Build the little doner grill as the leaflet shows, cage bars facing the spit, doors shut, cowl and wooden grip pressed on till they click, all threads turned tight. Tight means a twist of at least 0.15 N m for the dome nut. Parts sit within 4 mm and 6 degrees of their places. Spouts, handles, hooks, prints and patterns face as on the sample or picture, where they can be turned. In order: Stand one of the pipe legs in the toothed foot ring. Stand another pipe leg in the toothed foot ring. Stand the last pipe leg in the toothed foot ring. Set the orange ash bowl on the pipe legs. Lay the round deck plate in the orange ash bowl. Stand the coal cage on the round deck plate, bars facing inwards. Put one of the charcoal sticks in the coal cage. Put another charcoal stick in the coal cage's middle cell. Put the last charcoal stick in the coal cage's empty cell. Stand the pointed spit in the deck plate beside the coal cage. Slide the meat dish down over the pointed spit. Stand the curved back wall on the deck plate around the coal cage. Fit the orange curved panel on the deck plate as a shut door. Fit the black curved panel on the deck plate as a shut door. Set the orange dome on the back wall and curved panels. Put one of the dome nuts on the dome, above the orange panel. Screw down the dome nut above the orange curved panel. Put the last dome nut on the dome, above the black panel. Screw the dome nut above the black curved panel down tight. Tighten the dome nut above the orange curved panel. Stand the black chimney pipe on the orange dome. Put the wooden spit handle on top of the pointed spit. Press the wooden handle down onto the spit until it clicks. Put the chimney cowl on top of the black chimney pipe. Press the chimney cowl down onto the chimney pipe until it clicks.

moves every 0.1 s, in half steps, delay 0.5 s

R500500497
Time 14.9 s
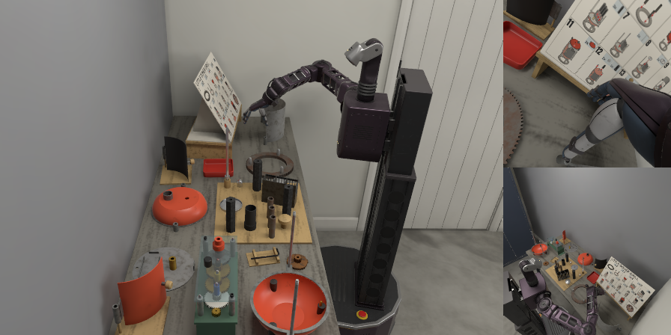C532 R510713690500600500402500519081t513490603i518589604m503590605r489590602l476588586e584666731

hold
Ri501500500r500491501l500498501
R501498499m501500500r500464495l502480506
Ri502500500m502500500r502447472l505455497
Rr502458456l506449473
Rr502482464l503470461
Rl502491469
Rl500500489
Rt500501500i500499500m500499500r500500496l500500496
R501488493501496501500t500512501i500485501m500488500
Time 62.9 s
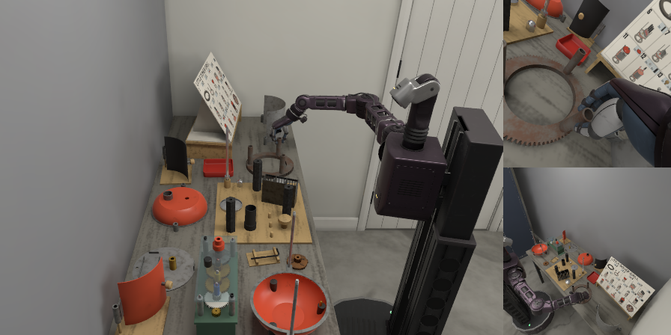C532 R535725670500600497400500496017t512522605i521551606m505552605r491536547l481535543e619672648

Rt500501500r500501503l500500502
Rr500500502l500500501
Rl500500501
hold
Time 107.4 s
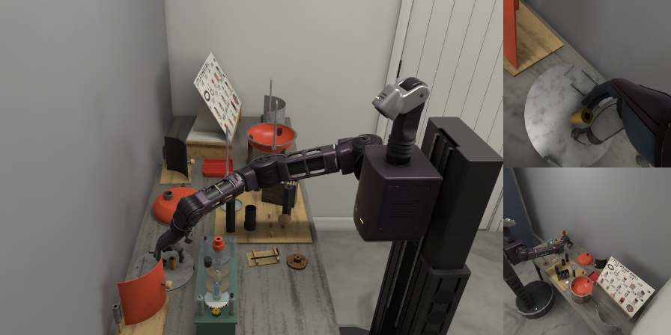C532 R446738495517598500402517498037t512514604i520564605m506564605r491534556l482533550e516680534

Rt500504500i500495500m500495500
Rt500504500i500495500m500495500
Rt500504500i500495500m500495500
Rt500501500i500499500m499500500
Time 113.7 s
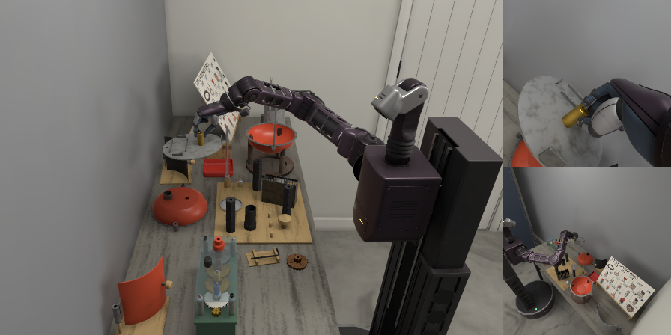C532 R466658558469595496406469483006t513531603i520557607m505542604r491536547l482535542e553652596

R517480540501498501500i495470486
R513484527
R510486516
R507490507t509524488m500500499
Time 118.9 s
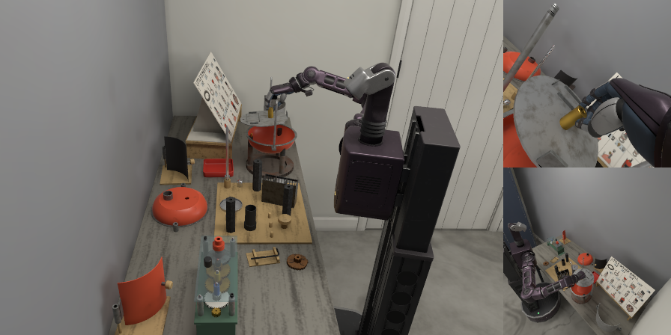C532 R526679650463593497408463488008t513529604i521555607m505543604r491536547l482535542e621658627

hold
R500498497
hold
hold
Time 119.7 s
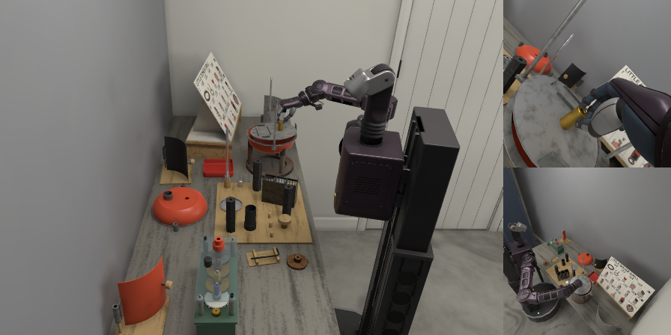C532 R534693653461592496409461483008t513529604i521555607m505543604r491536547l482535542e627662624

hold
hold
R500494497
hold
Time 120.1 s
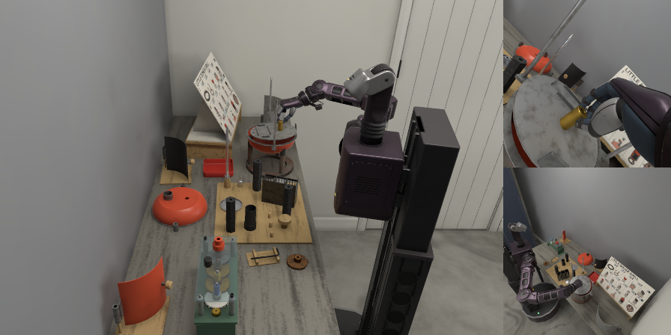C532 R534693653461592496409461483008t513529604i521555607m505543604r491536547l482535542e627662624

hold
R500494497500500503500
R500494497501502504500
R500494497503504506500
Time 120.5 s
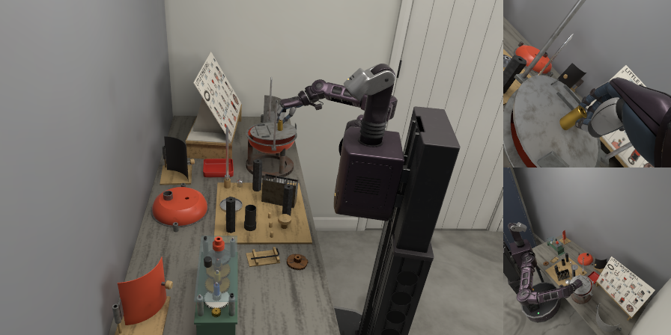C532 R534692653461592496409461483008t513529604i521555607m505543604r491536547l482535542e627662624

R500494497503504506500t506527487
R499494496503502506500
R499494496504502504500
R499494496504502504500
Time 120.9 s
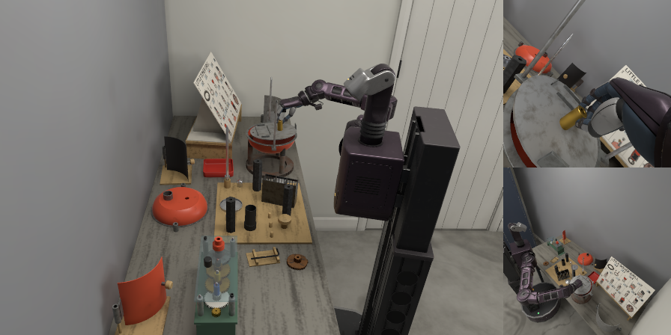C532 R534693653461592496409461483008t513529604i521555607m505543604r491536547l482535542e627662624

R500494497503504506500
R500496497
R500496497501502504500
R500494497504502504500m500498498
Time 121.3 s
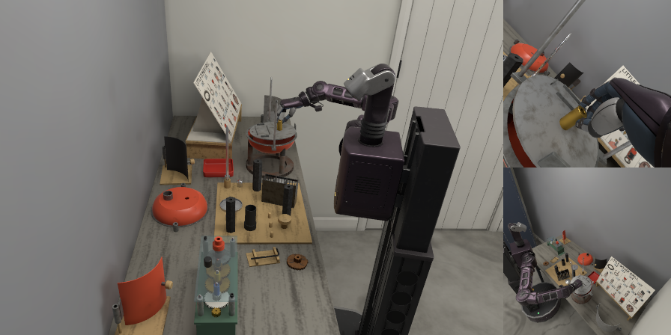C532 R534693653458591499410459484008t512529604i521554607m505543604r491536547l482535542e628663624

R500494497504504504500
R500494497503504506500
hold
R499494496
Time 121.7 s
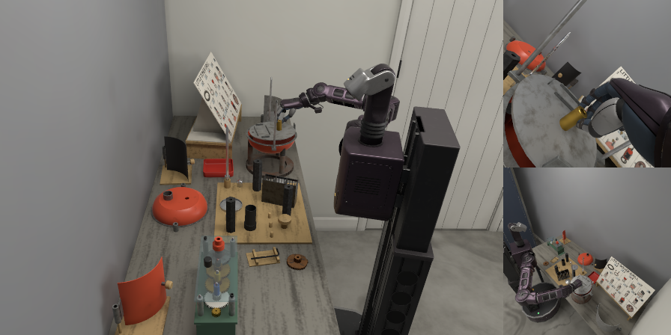C532 R534693653456590502411457485008t512529604i522554607m505544604r491536547l482535542e629663623

hold
hold
Rt509528487
hold
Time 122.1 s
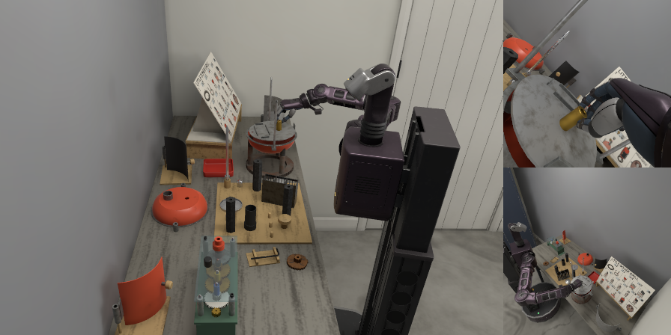C532 R533693653454589505412456486008t511529604i522554607m505544604r491536547l482535542e630663622

R501494496501502501500
R501494496503504503500
R501494496501506504500
R501494496501506504500
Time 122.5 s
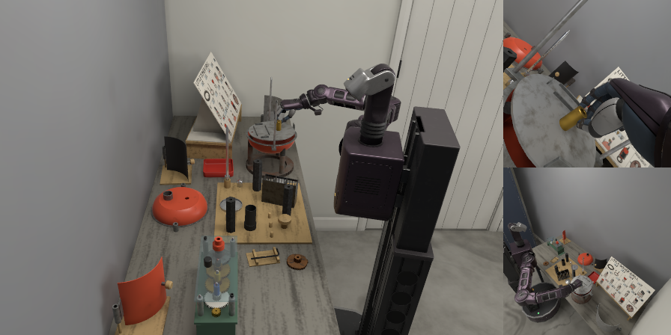C532 R533693653454589506412455486008t511529604i522554606m505544604r491536547l482535542e630663622

hold
R501494496503504503500
R501492496503506503500
R503494494501506504500
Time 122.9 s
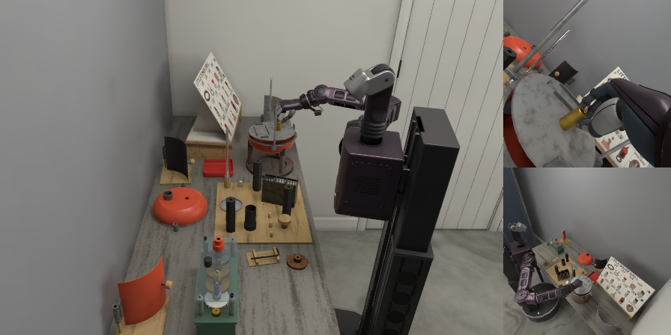C532 R533693653454588507412455486008t512529604i522554607m505544604r491536547l482535542e631663622

R501494493500506503500
R500494494500504503500
R501494496503504503500
R501494496503504503500
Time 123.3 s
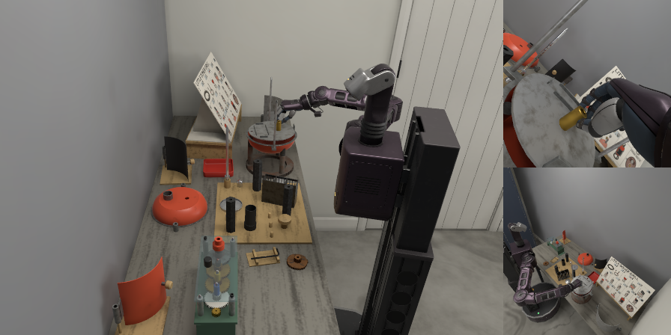C532 R533693653453588510412454489008t512529604i522554607m505544604r491536547l482535542e632663621

R501494496503506503500
R500494494501506504500
hold
hold
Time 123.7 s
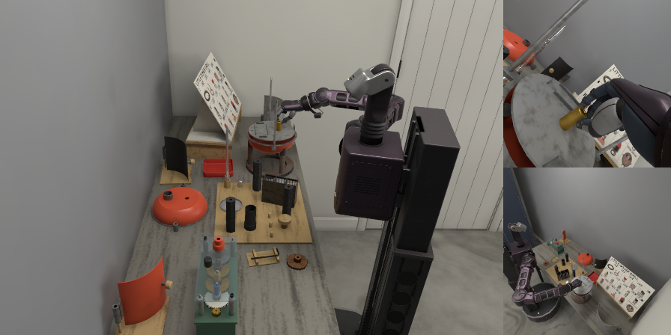C532 R533693653452587512412453492008t512529604i522554607m505544604r491536547l482535542e633662621

hold
R500494497
R500496497501502501500
R501498496503502503500
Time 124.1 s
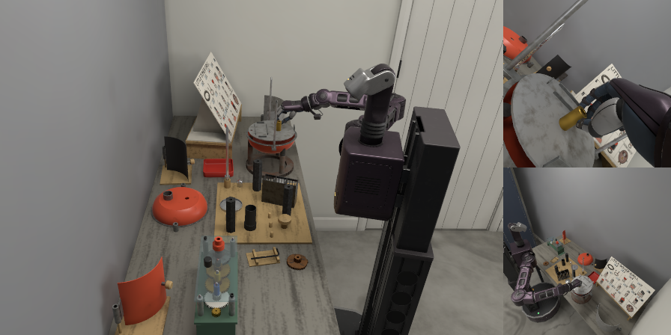C532 R533693653452586516413452494008t512529604i522554607m505544604r491536547l482535542e634661620

R501500496503502503500
R500502494503502503500
R499504496
R500504497t509528486m500498499
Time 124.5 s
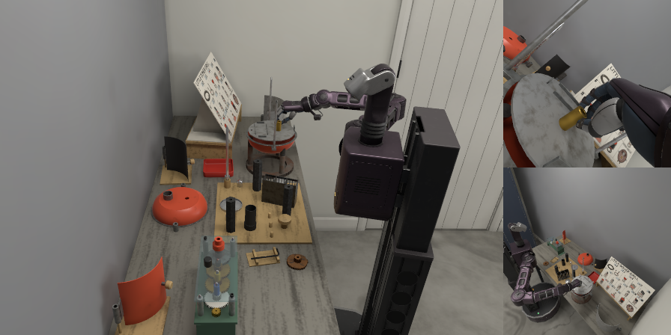C532 R533693653451586516413452494008t512529604i522554607m505544604r491536547l482535542e634661620

R500504497
R501504496
R500504494
R500502494
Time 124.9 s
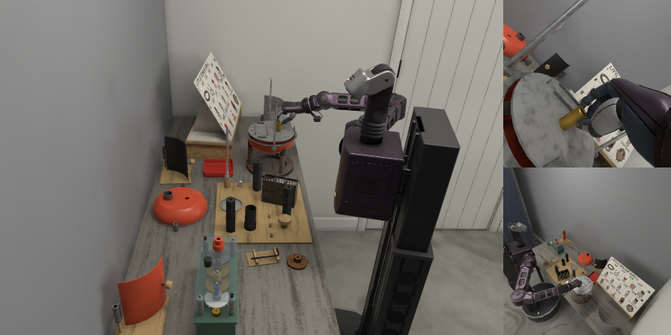C532 R534694653451585518413451495008t512529604i522554607m505544604r491536547l482535542e635660619

hold
hold
R500492497
hold
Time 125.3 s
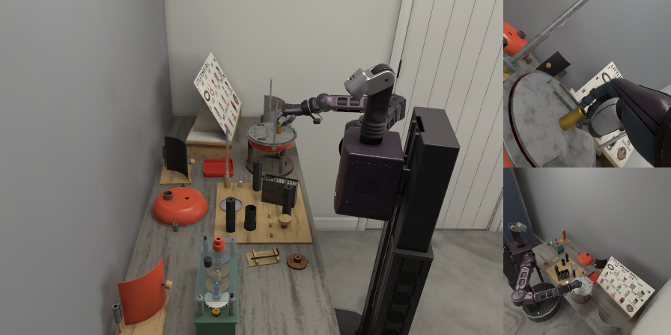C532 R534697653451585519413451495008t512529604i522554607m505544604r491536547l482535542e635661620

R500494497
R500502497501500501500
R500508497501498501500
R500510497503498503500
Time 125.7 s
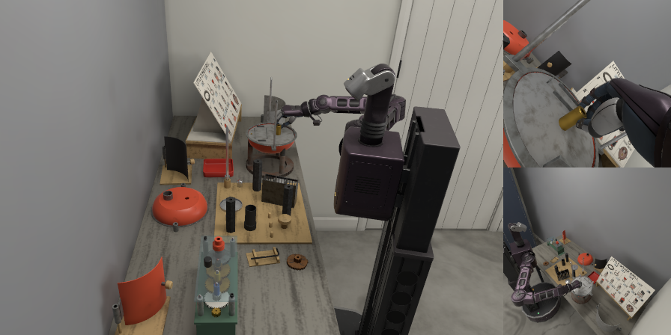C532 R534698653451585519413451495008t512529604i522554607m505544604r491536547l482535542e634662620

R500508497
R501504496
Rt510528486i494472486
hold
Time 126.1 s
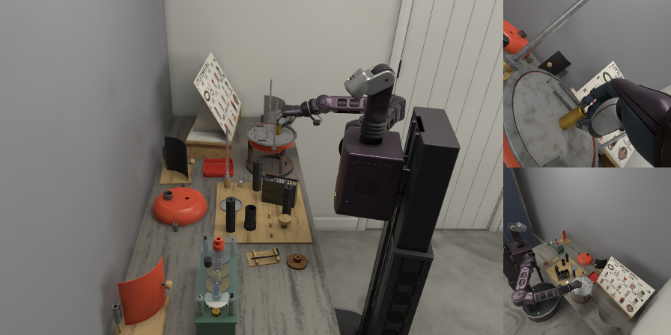C532 R534698653451585519413451495008t512529604i522554607m505544604r491536547l482535542e634662620

hold
R500496497
hold
R499496499
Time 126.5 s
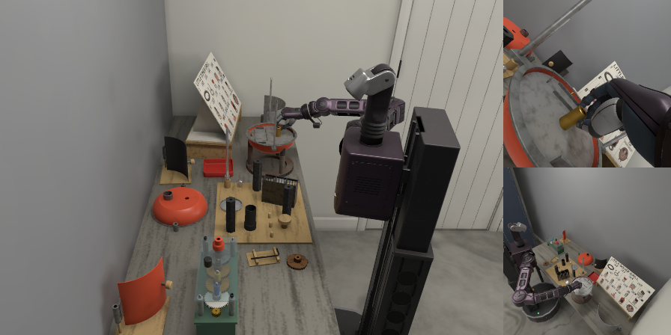C532 R533700653450584520413450493008t512529604i522554607m505544604r491536547l482535542e634664620

hold
R499500499t508524489i495475489
R497502497500500500500t504510497i498489497m500499500
R497502497t500499500i500501500m500501500
Rt500497500i500502500m500503500
Rt500495500i499504500m500505500
Rt501486500i499511498m500518500r500498502l500498502
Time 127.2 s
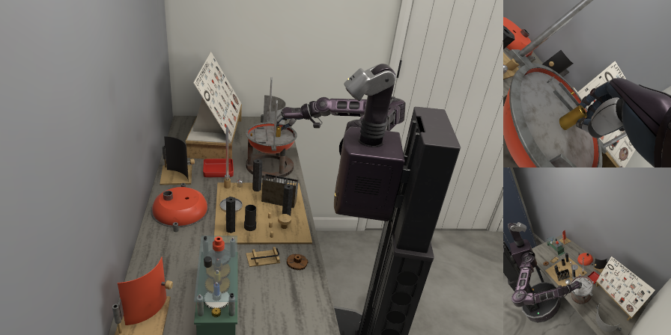C532 R534700653450585520413451493008t512529604i521555607m505544604r491536547l482535542e634664619

Rt501481500i498515497m500523500r501497503l500498504
Rt501487501i499509499m500516501r500499505
Rt500494500i499502500r500500504l501500505
Rt500499500r500499503
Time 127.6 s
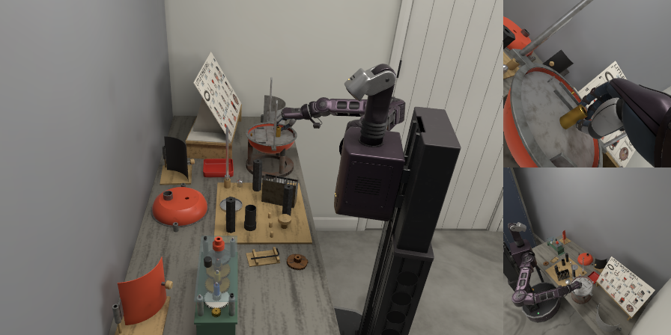C532 R534701653450585520413451493013t512527604i522558607m505547604r491536547l482535542e634664620

Ri500498500m501500500r500500502l501500503
Rr500500502
hold
Rr500500501
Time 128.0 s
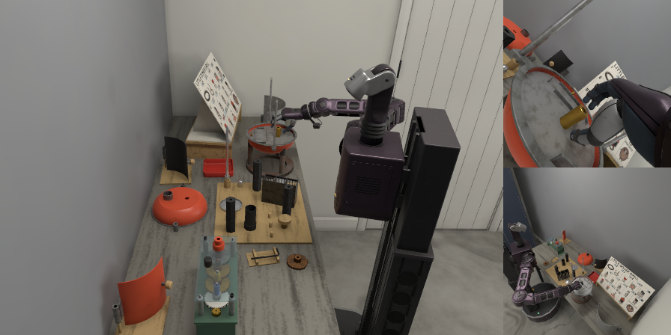C532 R534701653450585519413451493047t513510604i520571605m505568605r492534551l482533546e634665620

R497500500
hold
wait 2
R500490497t500494500i500506500m500506500
R500478497
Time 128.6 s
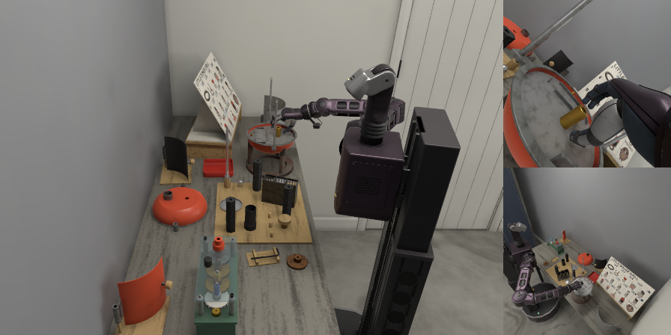C532 R534701653450585519413451493046t513510604i520569605m506568605r492533555l482533550e634665620

R500462497
R500450497
R497450497500500492500
R494460494501500482500
R484470487501500470500
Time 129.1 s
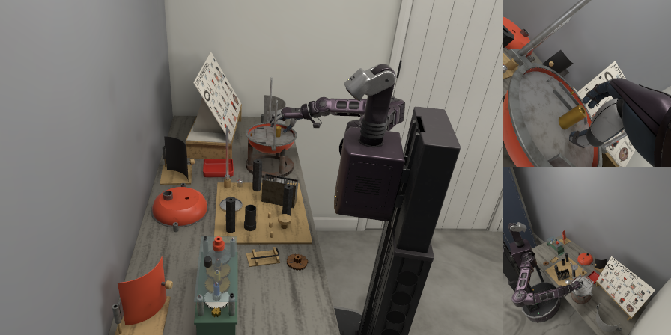C532 R534700653450585519413451493052t513507604i520572605m506572605r492533555l482533550e634664620

R474478477501500465500
R460492463500502466500
R452504455501502470500
R456508456501502479500
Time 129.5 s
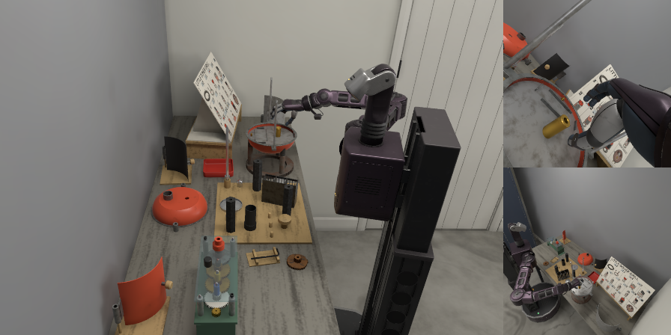C532 R534691653453586520412454493058t512504604i520575605m506574605r492533555l482533550e635659620

R466508466500502489500
R483504480
R494500492500500500500
hold
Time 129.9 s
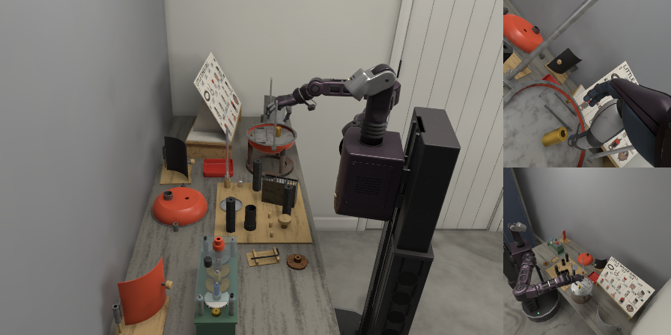C532 R529688648474595520403475493058t512504604i520575605m506574605r492533555l482533550e627648623

hold
hold
R499498499
R499492499e500492500
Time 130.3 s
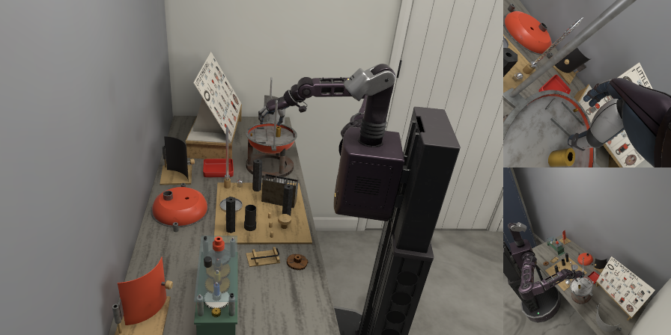C532 R524689643482596521402483494058t512504604i520575605m506574605r492533555l482533550e620647627

R497484497e497482500
R497474497e499472501
R500466497e500466500
R500458497e500460500
R500454497e500458500
R499444499e499454501
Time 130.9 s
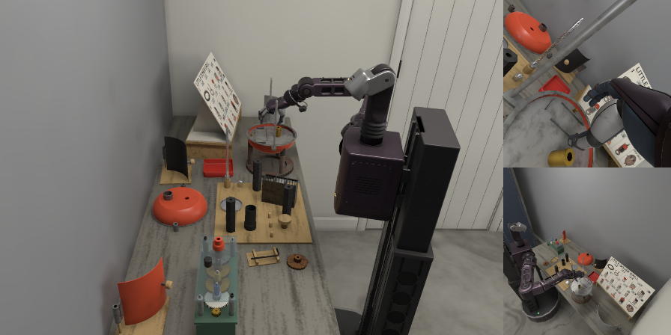C532 R524689643482596521402483494058t512504604i520575605m506574605r492533555l482533550e620647627

R499444499e499452501
R499446499e499450501
R497450497e499450501
R500452497e500450500
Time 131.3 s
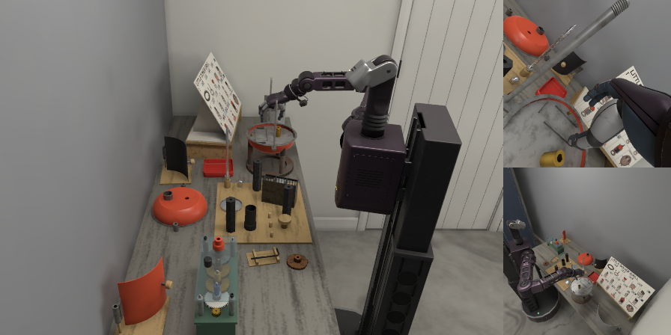C532 R524682643482596521402483494058t512504604i520575605m506574605r492533555l482533550e620640627

R500450497e500452500
R500450497e500452500
R497450497e497452500
R497458497e497456500
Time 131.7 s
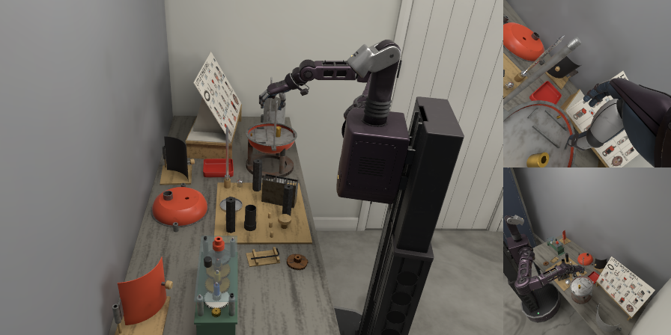C532 R524671643482596521402483494058t512504604i520575605m506574605r492533555l482533550e620631627

R499462499e499462501
R500456497e500458500
R500454497e500456500
R500458497e499456501
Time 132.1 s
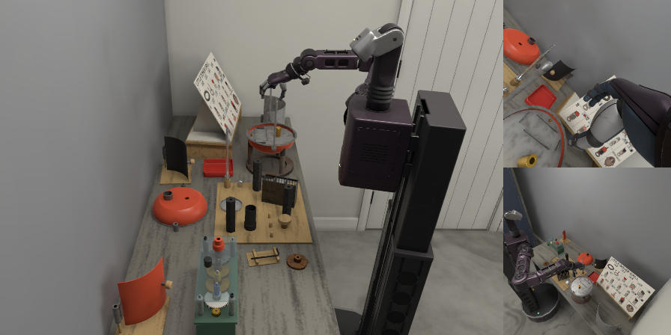C532 R524661643482596521402483494058t512504604i520575605m506574605r492533555l482533550e620621627

R497456497e499454501
R497454497e499452501
R499448499e500452500
R500448497e500452500
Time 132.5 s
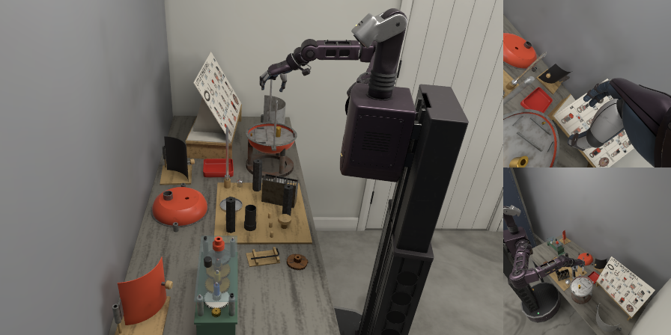C532 R524652643482596521402483494058t512504604i520575605m506574605r492533555l482533550e620612627

R500450497e500450500
R499452496e499450501
R497452497e499450501
R499450499e499452501
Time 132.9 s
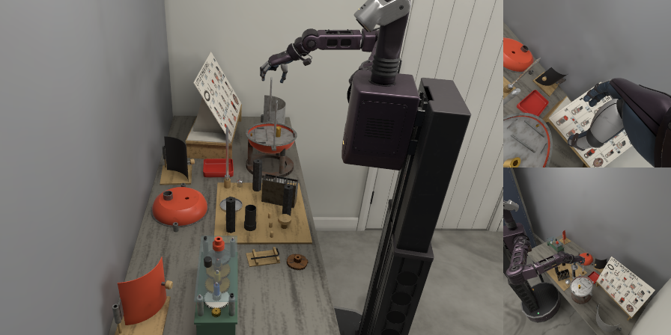C532 R523643643482596521402483494058t512504604i520575605m506574605r492533555l482533550e620602627

R499450499e500452500
R500452497e500452500
R499452496e500450500
R499454496e499452501
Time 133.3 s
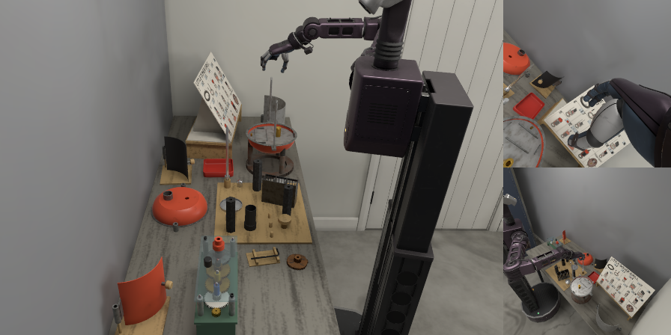C532 R524633643482596521402483494058t512504604i520575605m506574605r492533555l482533550e620592627

R497460497e499452501
R499468499e500458500
R500476497e500470500
R500486497e500488500
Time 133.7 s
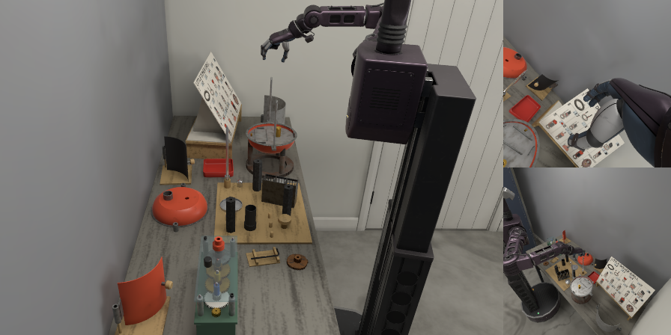C532 R524623643482596521402483494058t512504604i520575605m506574605r492533555l482533550e620582627

Re497494500
hold
hold
hold
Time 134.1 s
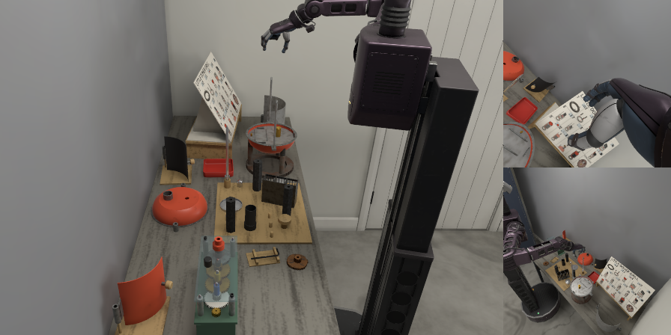C532 R523615643482596521402483494058t512504604i520575605m506574605r492533555l482533550e620573627

R500512489499502499500
R503530477496504496500
R504552462494508492500
R506568449494510492500
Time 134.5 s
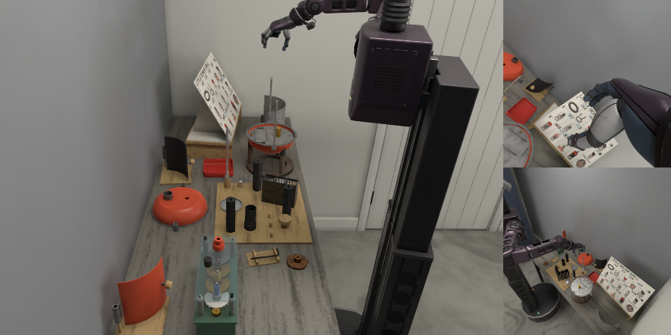C532 R524614643482596521402483494058t512504604i520575605m506574605r492533555l482533550e620571627

R504580439494510492500
R506586435493510493500
R507588434494508494500
R510590434496506496500
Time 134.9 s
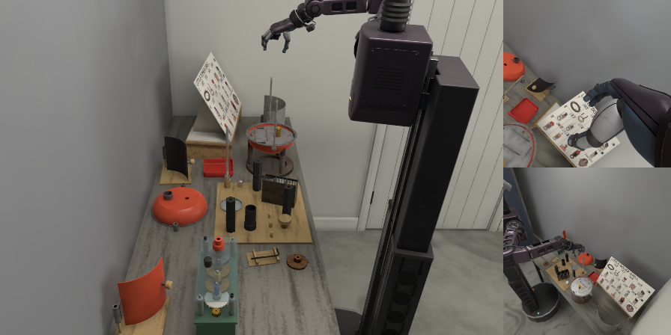C532 R524616641483597520401484496058t512504604i520575605m506574605r492533555l482533550e620571627

R508590432497504494500
R507588434497504497500
R507588436497504497500
R508590435497504497500
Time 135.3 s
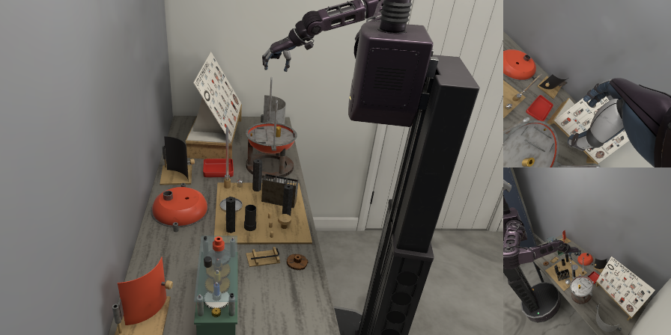C532 R526632630490598516401490503058t512504604i520575605m506574605r492533555l482533550e617572628

R508590435497504497500
R508590435497506500500
R507590436496508499500
R507590436496508499500
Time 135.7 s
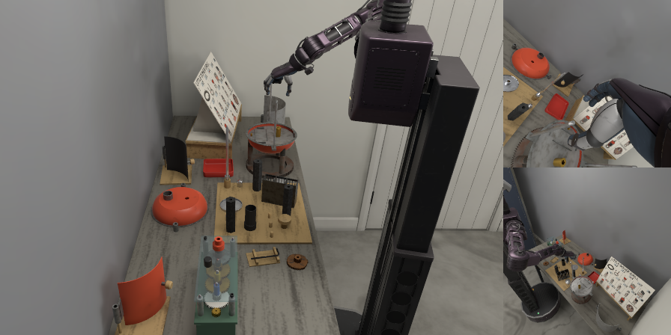C532 R528650617494599514400493507058t512504604i520575605m506574605r492533555l482533550e610579631

R506590438494510497500e438576486
R507592439492512497500e443576480
R506592446492512497500e450576473
R508598449492514497500e459580468
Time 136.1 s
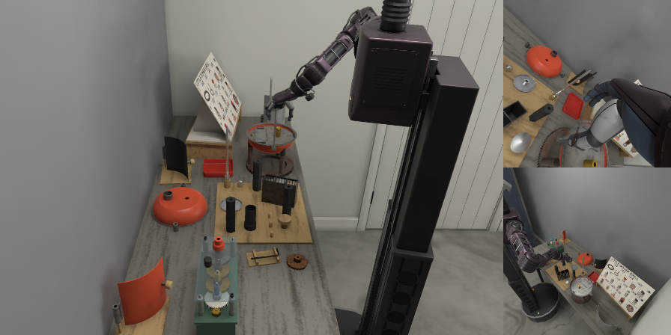C532 R530669604495599512401494510058t512504604i520575605m506574605r492533555l482533550e599590633

R506594460492514497500e467572465
R503582472492514497500
R501562484493510499500
R500542492497506500500
